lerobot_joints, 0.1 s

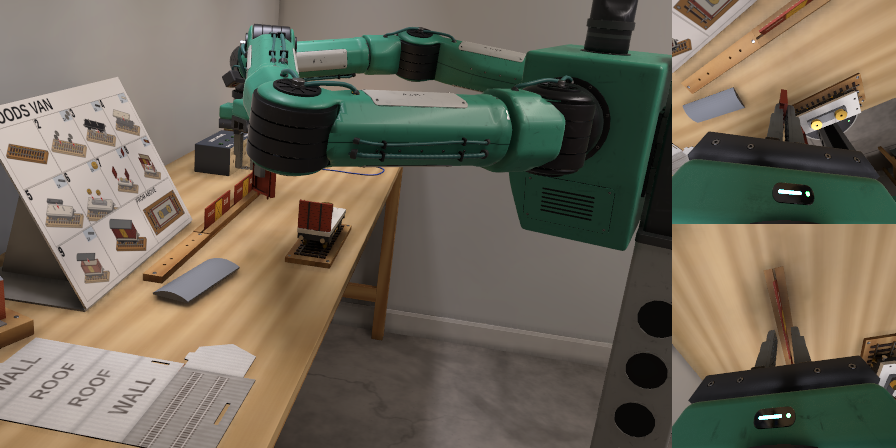R joints 97 -5 -104 47 -75 84 123, 720 73 86, 0 0 -100, -96 -29 0, 21. L joints 91 56 -81 111 93 -99 34, 541 281 146, 1 0 -100, -37 -93 0, 4. Torso joints 590. Base. Camera -123 1309 463, 42 -85 -32, -88 -47 8
{"right_j1.pos": 96.7, "right_j2.pos": -4.5, "right_j3.pos": -103.9, "right_j4.pos": 47.3, "right_j5.pos": -75.5, "right_j6.pos": 84.1, "right_j7.pos": 123.3, "right_grip.pos": 19, "left_j1.pos": 90.9, "left_j2.pos": 55.7, "left_j3.pos": -80.8, "left_j4.pos": 110.9, "left_j5.pos": 93.4, "left_j6.pos": -98.8, "left_j7.pos": 33.5, "left_grip.pos": 4, "t1.pos": 589.9, "forward.pos": 0.0, "left.pos": 0.0, "turn_left.pos": 0.0}

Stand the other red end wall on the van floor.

{"right_j1.pos": 96.5, "right_j2.pos": -4.5, "right_j3.pos": -104.0, "right_j4.pos": 47.4, "right_j5.pos": -75.6, "right_j6.pos": 83.9, "right_j7.pos": 123.4, "right_grip.pos": 19, "left_j1.pos": 91.6, "left_j2.pos": 50.5, "left_j3.pos": -81.9, "left_j4.pos": 114.6, "left_j5.pos": 94.3, "left_j6.pos": -97.8, "left_j7.pos": 57.2, "left_grip.pos": 0, "t1.pos": 592.1, "forward.pos": 0.0, "left.pos": 0.0, "turn_left.pos": 0.0}
